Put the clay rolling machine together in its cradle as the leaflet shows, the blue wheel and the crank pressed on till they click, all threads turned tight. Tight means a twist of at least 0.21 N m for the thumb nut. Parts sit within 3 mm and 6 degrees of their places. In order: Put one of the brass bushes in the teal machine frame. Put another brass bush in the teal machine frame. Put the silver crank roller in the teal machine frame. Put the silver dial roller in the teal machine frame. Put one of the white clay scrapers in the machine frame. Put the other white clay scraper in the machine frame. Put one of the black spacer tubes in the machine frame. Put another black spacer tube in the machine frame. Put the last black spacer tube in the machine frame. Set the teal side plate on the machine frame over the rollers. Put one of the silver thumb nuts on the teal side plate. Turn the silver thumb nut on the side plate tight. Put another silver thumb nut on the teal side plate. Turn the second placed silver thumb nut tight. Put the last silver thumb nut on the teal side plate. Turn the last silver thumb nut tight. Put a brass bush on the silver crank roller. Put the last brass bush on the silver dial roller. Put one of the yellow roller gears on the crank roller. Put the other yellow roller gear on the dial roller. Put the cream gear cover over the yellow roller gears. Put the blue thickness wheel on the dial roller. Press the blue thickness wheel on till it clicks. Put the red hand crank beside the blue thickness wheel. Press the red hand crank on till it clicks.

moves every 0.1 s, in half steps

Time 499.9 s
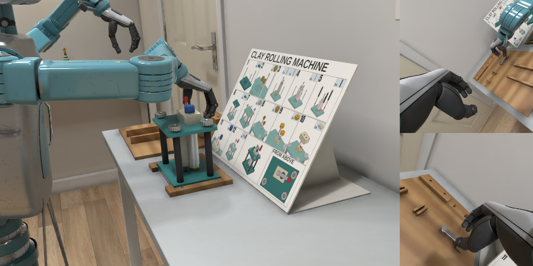C518 R493584556500600500595500531025t515526624i521567625m504567626e470538474 L434535612501600500400501494027t515474624i524432625m507432625e355521646

Re502436499
Re497436503
Re496454501
hold
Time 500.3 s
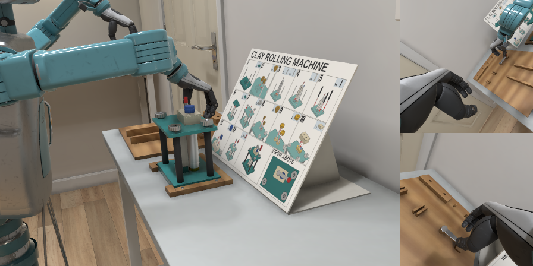C518 R493584556500600500595500531025t515526624i521567625m504567626e470526475 L434535612501600500400501494027t515474624i524432625m507432625e355521646

hold
hold
R500500500
hold
